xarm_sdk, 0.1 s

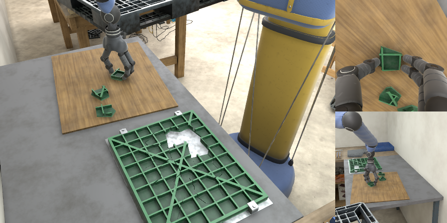R 556 -485 37, -1 0 -100, -27 96 1, 58, tips 0 -41 177, 15 40 178, -15 39 178. Base. Camera 1216 430 754, -55 -52 -65, -68 73 0
arm.set_servo_cartesian([555.8, -484.6, 37.5, 179.7, -0.4, -164.1])
arm.set_gripper_position(324)
arm.move_thumb(0.0, -40.9, 176.7)
arm.move_index(15.2, 40.0, 178.2)
arm.move_middle(-15.2, 39.3, 178.0)
base.move(0.0, 0.0, 0.0)

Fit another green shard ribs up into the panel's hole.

arm.set_servo_cartesian([555.5, -484.0, 35.3, 179.7, -0.4, -164.1])
arm.set_gripper_position(326)
arm.move_thumb(0.0, -41.2, 176.7)
arm.move_index(15.2, 40.2, 178.2)
arm.move_middle(-15.2, 39.5, 178.0)
